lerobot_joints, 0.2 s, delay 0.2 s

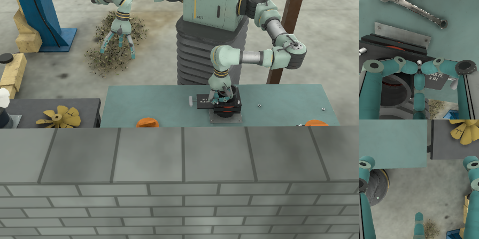R joints 84 65 -66 131 -145 128 -69, 431 -323 1073, 33 -9 -94, -9 -99 6, 142, tips 0 -82 147, 71 41 147, -71 41 147. L joints 85 42 -85 109 -130 114 9, 474 192 980, 1 0 -100, 94 -35 1, 9, tips 0 13 132, 11 -5 132, -11 -6 132. Torso joints 398. Base. Camera 1504 475 1979, -62 -28 -73, -41 91 -1
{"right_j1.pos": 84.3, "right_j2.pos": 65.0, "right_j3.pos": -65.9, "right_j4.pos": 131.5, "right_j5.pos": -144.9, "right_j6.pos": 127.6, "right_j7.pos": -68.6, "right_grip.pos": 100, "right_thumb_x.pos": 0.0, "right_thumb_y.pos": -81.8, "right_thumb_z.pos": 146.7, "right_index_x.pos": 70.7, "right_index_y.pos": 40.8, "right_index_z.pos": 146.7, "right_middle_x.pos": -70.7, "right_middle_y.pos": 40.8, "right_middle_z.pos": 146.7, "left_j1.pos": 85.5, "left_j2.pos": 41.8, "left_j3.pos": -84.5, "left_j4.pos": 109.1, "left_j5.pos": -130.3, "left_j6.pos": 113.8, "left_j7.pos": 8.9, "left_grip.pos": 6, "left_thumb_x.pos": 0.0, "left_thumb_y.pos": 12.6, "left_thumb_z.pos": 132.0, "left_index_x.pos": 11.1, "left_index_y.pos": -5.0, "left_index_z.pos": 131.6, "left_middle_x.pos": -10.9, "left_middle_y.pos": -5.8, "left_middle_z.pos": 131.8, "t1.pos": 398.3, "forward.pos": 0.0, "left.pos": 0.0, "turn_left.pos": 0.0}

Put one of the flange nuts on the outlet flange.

{"right_j1.pos": 84.3, "right_j2.pos": 65.0, "right_j3.pos": -65.9, "right_j4.pos": 131.5, "right_j5.pos": -144.9, "right_j6.pos": 127.7, "right_j7.pos": -68.6, "right_grip.pos": 100, "right_thumb_x.pos": 0.0, "right_thumb_y.pos": -81.8, "right_thumb_z.pos": 146.7, "right_index_x.pos": 70.7, "right_index_y.pos": 40.8, "right_index_z.pos": 146.8, "right_middle_x.pos": -70.7, "right_middle_y.pos": 40.8, "right_middle_z.pos": 146.8, "left_j1.pos": 84.5, "left_j2.pos": 41.5, "left_j3.pos": -85.1, "left_j4.pos": 108.5, "left_j5.pos": -130.9, "left_j6.pos": 113.2, "left_j7.pos": 9.0, "left_grip.pos": 0, "left_thumb_x.pos": 0.0, "left_thumb_y.pos": 11.0, "left_thumb_z.pos": 130.6, "left_index_x.pos": 7.8, "left_index_y.pos": -2.9, "left_index_z.pos": 129.1, "left_middle_x.pos": -7.8, "left_middle_y.pos": -4.2, "left_middle_z.pos": 129.8, "t1.pos": 398.3, "forward.pos": 0.0, "left.pos": 0.0, "turn_left.pos": 0.0}
